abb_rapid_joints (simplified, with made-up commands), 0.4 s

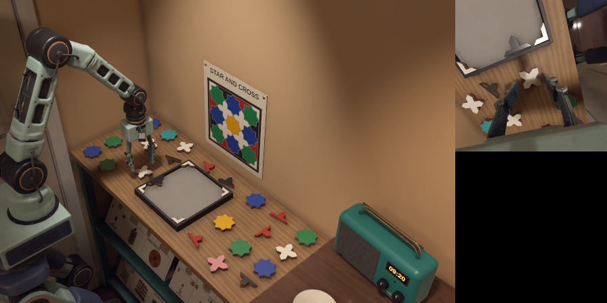R joints -5 21 0 120 1 38 100, 436 33 57, 0 0 -100, -99 11 0, 64. Torso joints 314. Base. Camera -299 -1237 1241, 52 58 -62, 75 -67 0
MoveAbsJ [-4.9,21.4,-0.4,120.4,0.6,38.0,100.4], v10, fine, tool0;
g_MoveTo 64.4;
Set_torso [313.8];
Set_base [0.0,0.0,0.0];

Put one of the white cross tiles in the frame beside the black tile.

MoveAbsJ [-4.7,24.4,-0.5,120.9,0.8,34.5,99.9], v60, fine, tool0;
Set_base [0.0,-0.1,0.0];
